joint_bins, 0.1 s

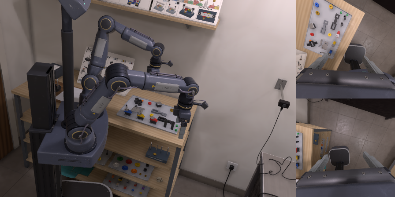R joints -16 30 -7 71 -16 82 13, 528 -190 359, 0 0 -100, 0 -100 0, 110. L joints -6 10 1 100 -21 74 14, 412 241 340, 0 0 -100, 0 -100 0, 110. Torso joints 583. Base. Camera 272 -1218 1136, 7 85 -52, 99 -1 13

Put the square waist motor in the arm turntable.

128 128 128 128 128 128 128 255 134 132 123 128 128 120 124 162 128 128 128 128
